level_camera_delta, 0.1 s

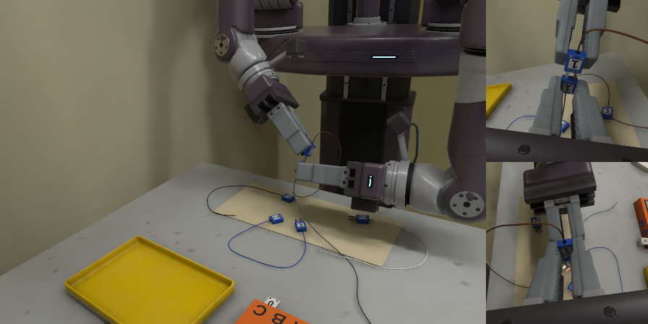R 83 227 565, 46 65 -61, -46 -41 -79, 15. L 87 266 543, -88 4 48, 46 41 79, 15. Camera 356, -2 41 91, 100 6 0

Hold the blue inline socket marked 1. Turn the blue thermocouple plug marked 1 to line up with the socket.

R498503499500500500485 L500500500500500500485
